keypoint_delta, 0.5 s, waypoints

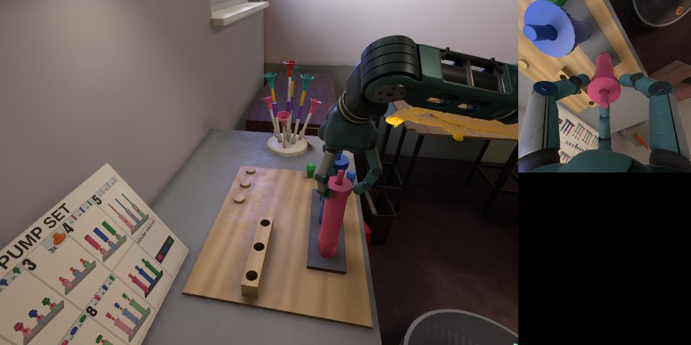R 149 328 435, 0 100 0, 21 0 -98, 53, tips 0 -35 152, 30 17 152, -30 17 152. Base. Camera 549, -1 56 83, 100 2 0

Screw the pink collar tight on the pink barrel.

R500500501443500455559500547t500499500i501501500m499501500 B500500500
